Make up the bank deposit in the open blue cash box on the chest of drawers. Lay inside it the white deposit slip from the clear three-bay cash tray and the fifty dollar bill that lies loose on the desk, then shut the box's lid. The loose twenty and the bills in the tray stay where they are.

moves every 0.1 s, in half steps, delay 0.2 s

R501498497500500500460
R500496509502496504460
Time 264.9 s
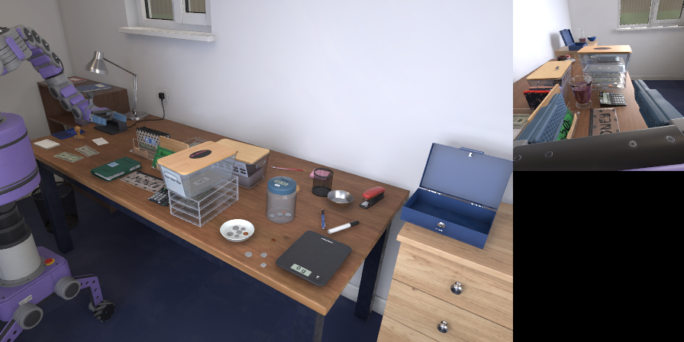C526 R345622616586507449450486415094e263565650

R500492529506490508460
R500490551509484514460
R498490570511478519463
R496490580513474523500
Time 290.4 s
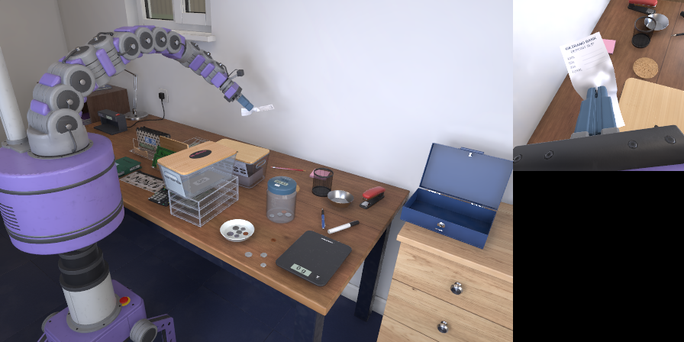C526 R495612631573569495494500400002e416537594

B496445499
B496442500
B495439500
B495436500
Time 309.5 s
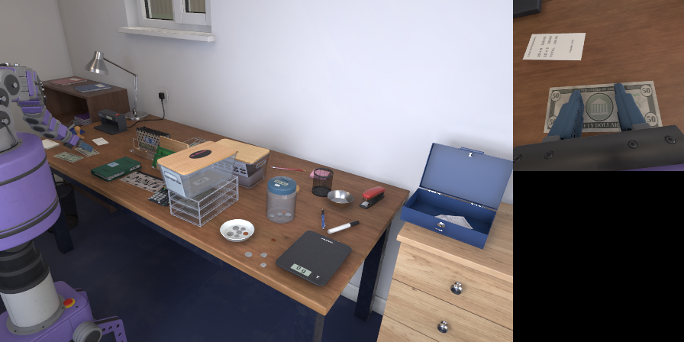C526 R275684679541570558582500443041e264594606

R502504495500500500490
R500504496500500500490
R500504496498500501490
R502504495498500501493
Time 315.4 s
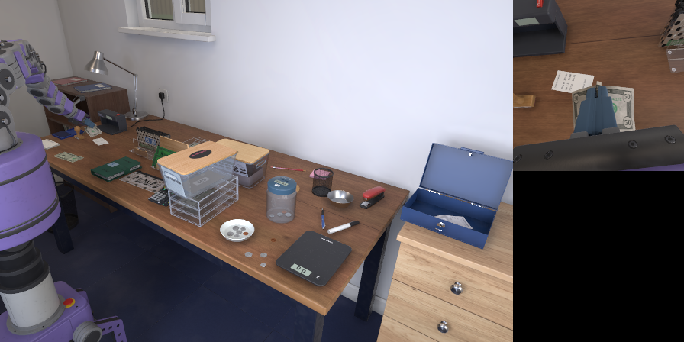C526 R286652685533572561588500453003e270562607

R590432508496508502500
R592438507496512502500
R596438505498516501500
R596444501498518501500
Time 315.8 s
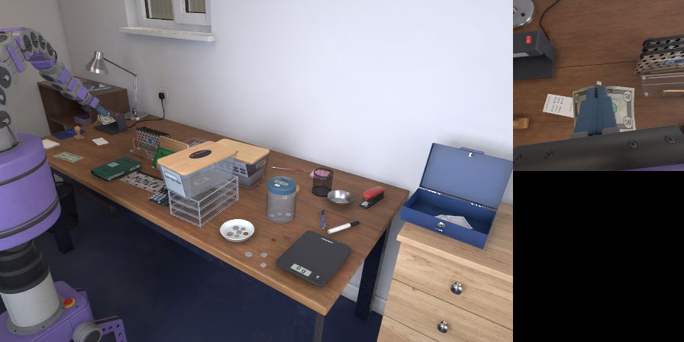C526 R302639688533574558587500451003e283548609

R590450499496520502500
R574462498496518502500
R551476496498514501500
R526486494500510500500
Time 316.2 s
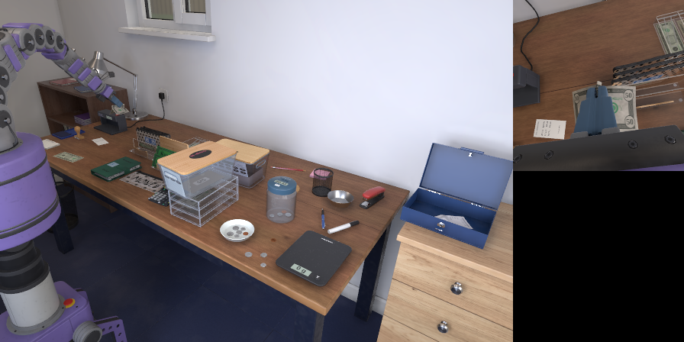C526 R325626689540576551579500439003e295540609

R507492497
hold
hold
hold
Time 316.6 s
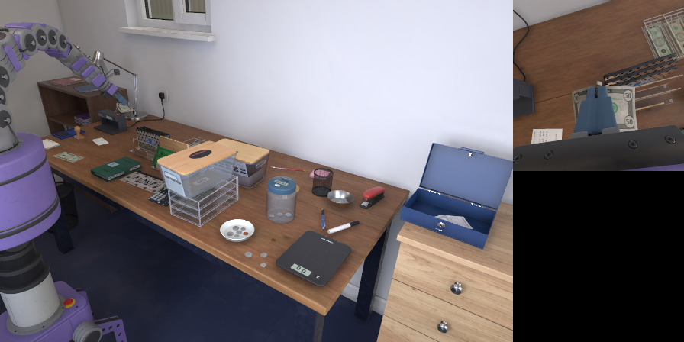C526 R330624689542577548575500434003e298539610

B500499500
B500497500
R501496497 B500493500
B501490500
B501486500
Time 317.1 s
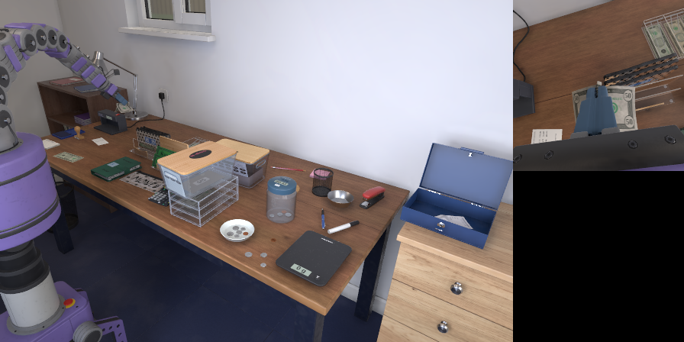C526 R330624689542577548575500434003e298539609

B501483500
B502480500
B502477500
B502473500
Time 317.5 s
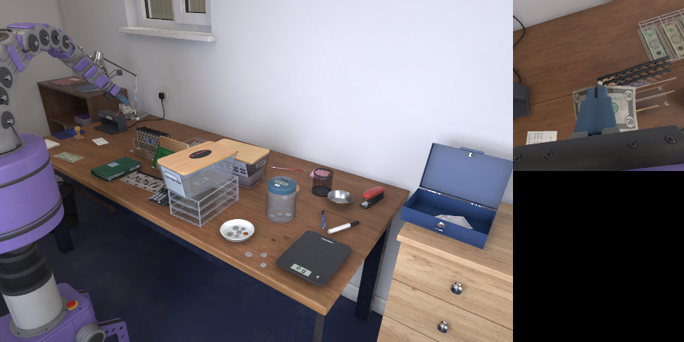C526 R335624686542577548575500434003e304539606

B502470500
B503467500
B503464500
B503461500
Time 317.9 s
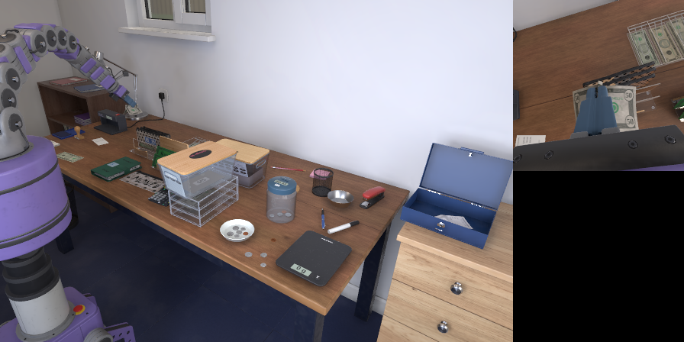C526 R345624680542577548575500434003e314538601

B503458500
B503455500
B504453500
B504449501
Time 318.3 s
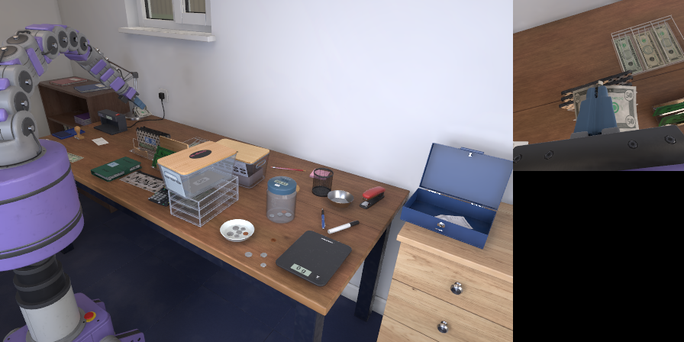C526 R358624673542577548575500434003e329538592

B504447501
B504445500
B505443500
B505441500
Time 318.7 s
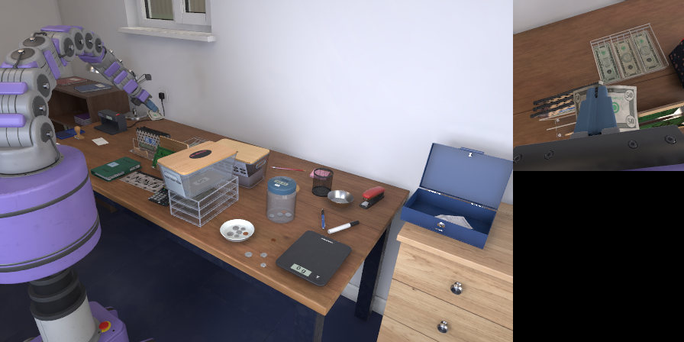C526 R378624661542577548576500434003e348538581

B505439500
B505437500
B505435500
B505432500
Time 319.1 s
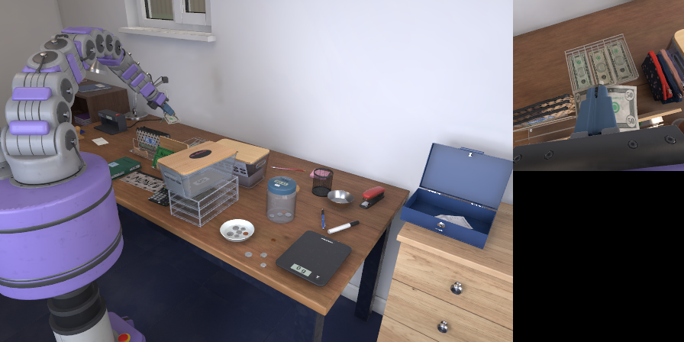C526 R401624648542577548576500434003e370539568

B505432500
B505430500
B505429500
B506428500
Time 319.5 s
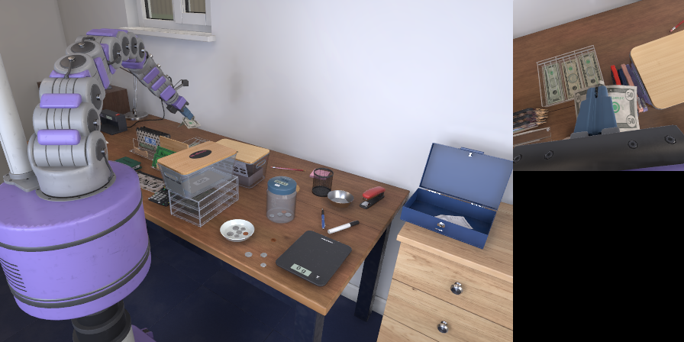C526 R427624633542577548575500434003e396539554

B506427500
B505426501
B505425501
B506424500
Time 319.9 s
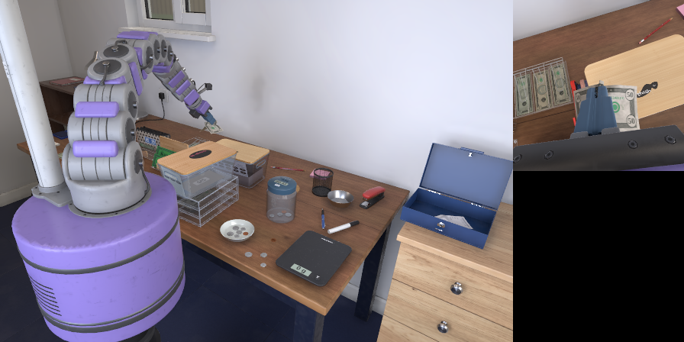C526 R454624618542577548576500434003e423539538

B506425500
B506424500
B506424500
B506424500
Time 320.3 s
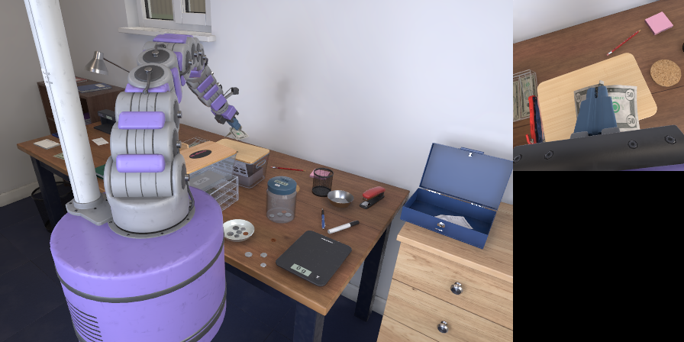C526 R479624603542577548576500435003e452539522

B506425500
B506425500
B505426500
B505427500
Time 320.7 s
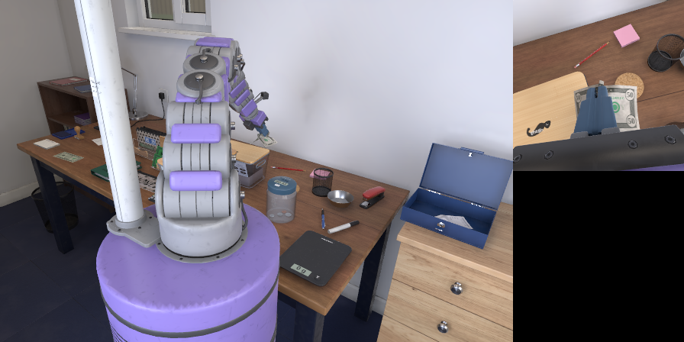C526 R512624584542577549576500435003e481539505

B506428500
B506428500
B506429500
B505431501
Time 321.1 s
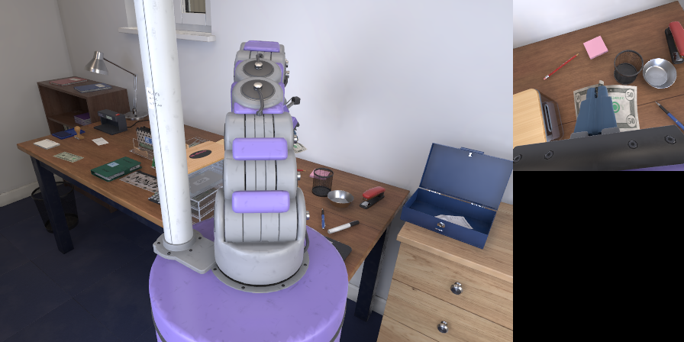C526 R540624568542577549576500435003e509539489

B505433501
B505434500
B505436500
B505437500
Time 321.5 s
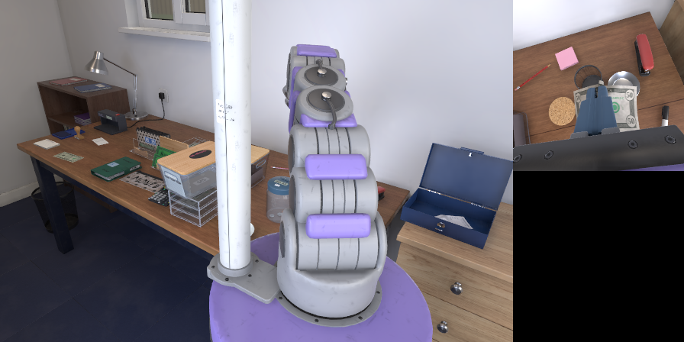C526 R566624553542577549576500435003e535539474

B505440500
B504442500
B504444500
B504446500
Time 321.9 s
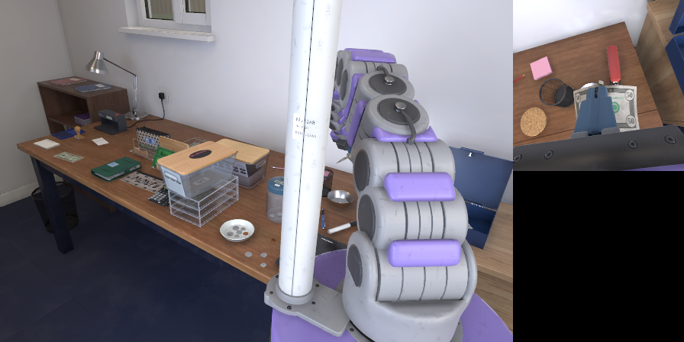C526 R591624540542577549576500435003e559539460

B504449500
B504451500
B504454500
B503457500
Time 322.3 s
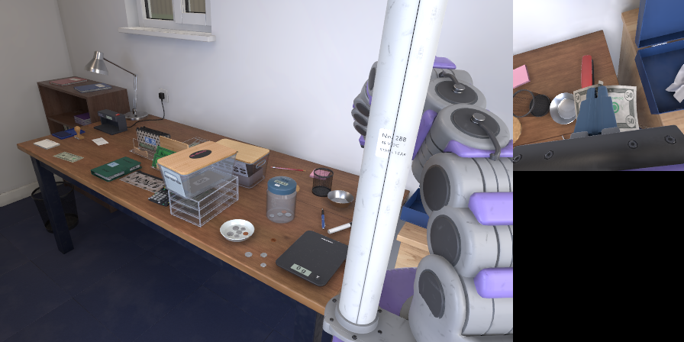C526 R609624529542577549576500435003e580539449

B503460500
B503462500
B503466500
B502468500
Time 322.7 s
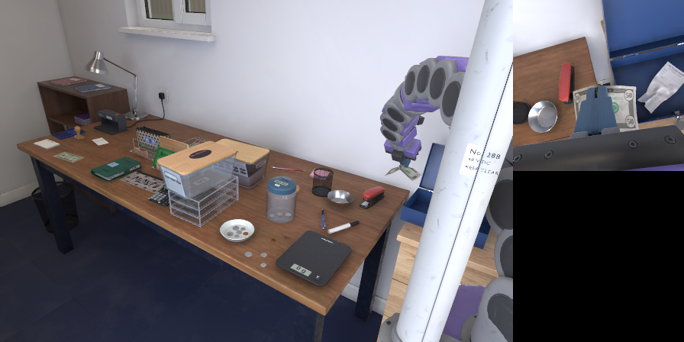C526 R628624518542577549576500435003e596539439

B502472500
B502475500
B502478500
B501482501
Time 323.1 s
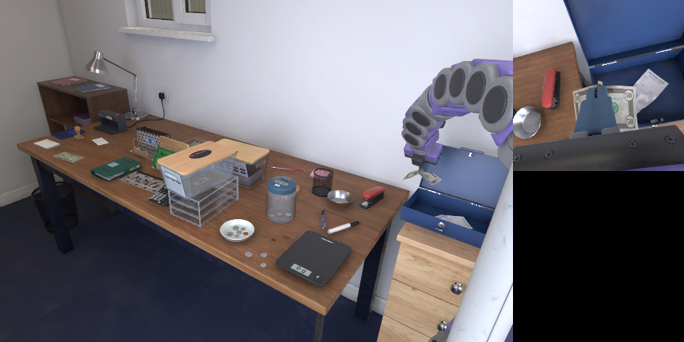C526 R640624511542577549576500435003e609539432

B501485500
B501488500
B501492500
B500495500
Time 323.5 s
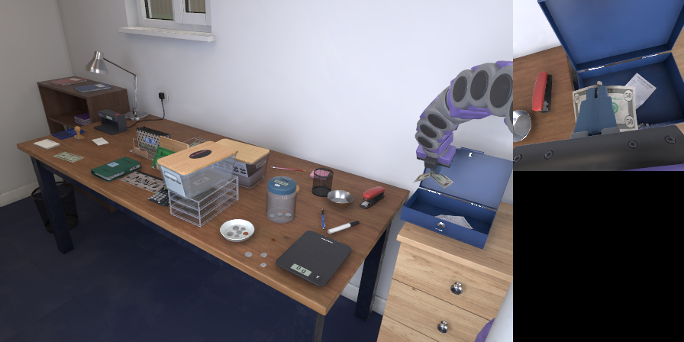C526 R647624507542577549576500435003e616539428

hold
hold
hold
hold
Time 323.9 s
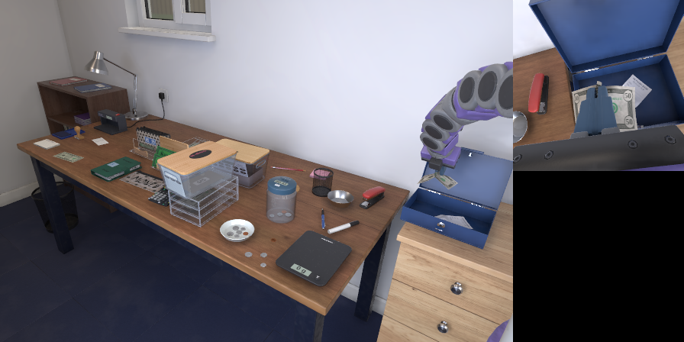C526 R649624506542577549576500435003e618539427

hold
R526508490500506500500
R550524483500514500500
R566548480499518503500
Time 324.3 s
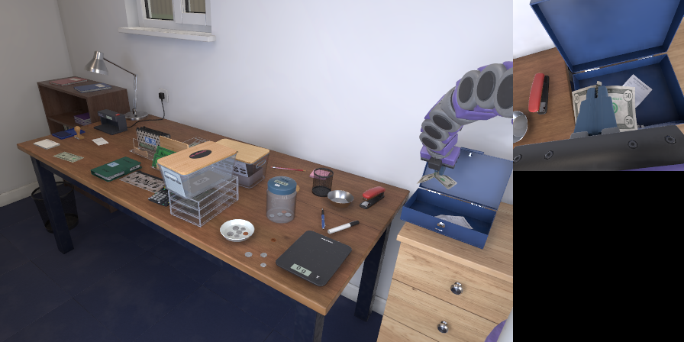C526 R649624506542577549576500435003e618539427

R568566481499518503500
R552584484500514500500
R527596487500508500500
R508586494
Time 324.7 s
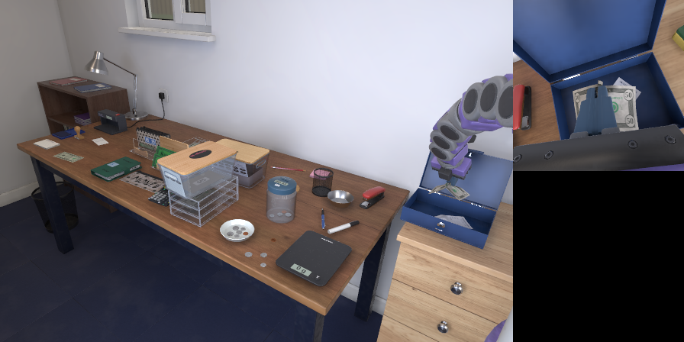C526 R660633503546578543569500427003e624547429

R503568496
R501552497502500499500
R500540496
R499538494
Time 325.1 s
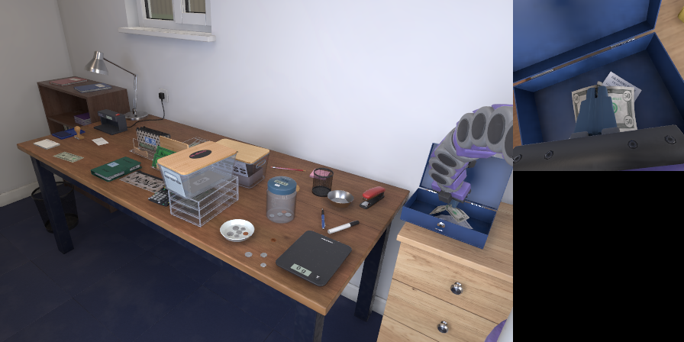C526 R665654502548578540565500424003e626564432

R500532496500500500540
R501514497500500500540
R501500497502500499540
R501496497502500499533
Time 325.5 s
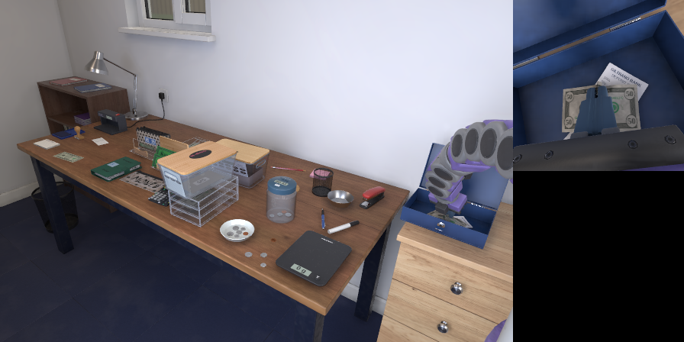C526 R665663502548578540565500424003e625572433

hold
hold
hold
hold
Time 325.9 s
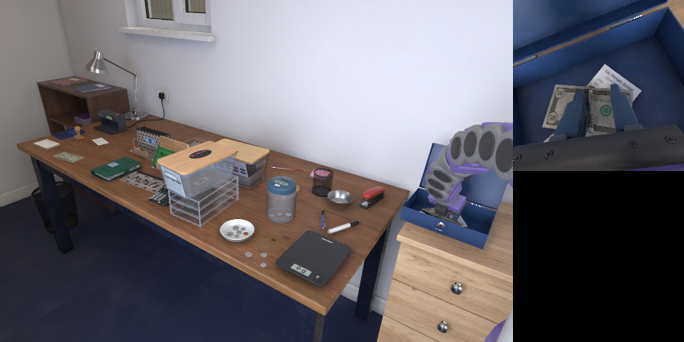C526 R665664502548577541565500424038e625573433

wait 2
R500474496
R500450496
R501426497
R503412496500500500540
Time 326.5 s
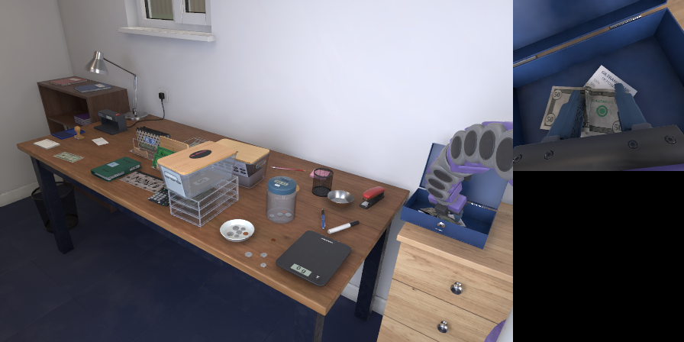C526 R665663502548578541565500424044e625571432

R504402498501500497540
R504396503505500496540
R506400504505500496540
R510400506505502493532
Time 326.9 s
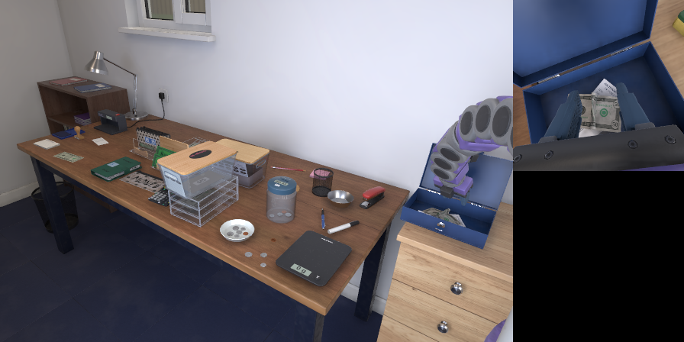C526 R666644502549576542565500424053e626556431

R511400508508502489500
R511400510510500489500
R518404514513500485500
R521418516514502482500
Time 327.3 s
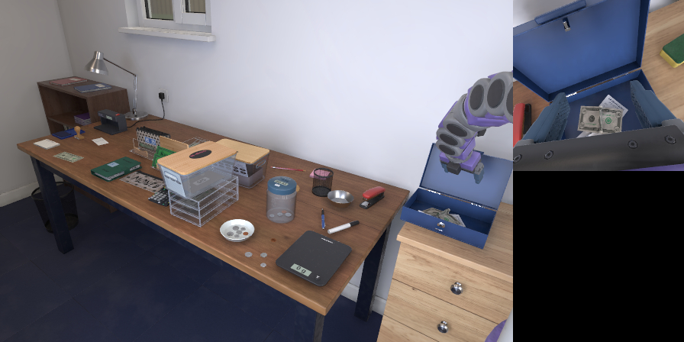C526 R667623504553571545564500424089e625541427

R515442517513502485500
R510466513510500489500
R505484506507500492500
hold
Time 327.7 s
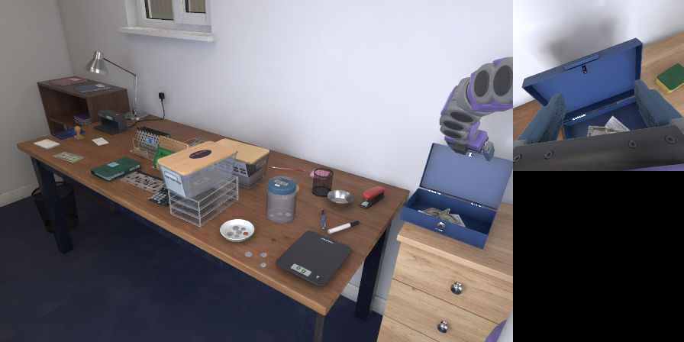C526 R671607508561561551564500423094e624535425

hold
hold
R512498512503494496500
R526502532507488492500
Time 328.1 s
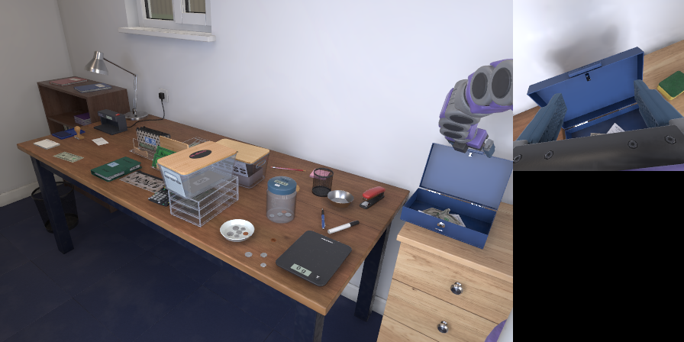C526 R672605509563557553564500423094e623536426

R537508549510482489500
R541512554513480485500
R538510548514480487500
R530508539512484492500
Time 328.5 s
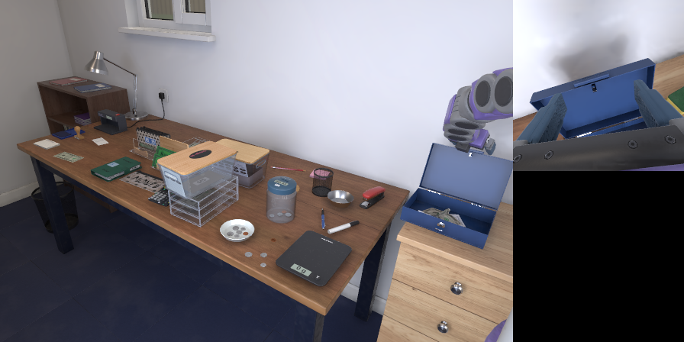C526 R676606516562552560570500428094e628541427

R522512527508488494500
R518510518506492495500
R515512513
R510518506
